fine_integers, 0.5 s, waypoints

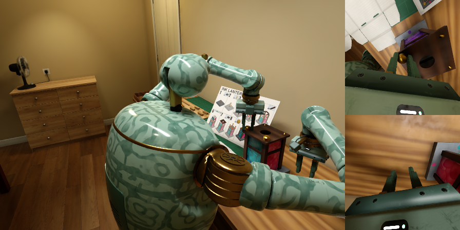R 496 -221 141, 0 -2 -100, -16 99 -2, 33. L 485 39 223, 0 1 -100, 65 -76 -1, 24. Base. Camera -220 -542 660, 45 80 -39, 86 -51 -6
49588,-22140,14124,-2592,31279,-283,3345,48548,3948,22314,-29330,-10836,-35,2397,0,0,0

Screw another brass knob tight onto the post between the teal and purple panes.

49613,-22120,14110,-2594,31282,-283,3345,48581,3840,22257,-31365,1017,162,1592,23,-21,1
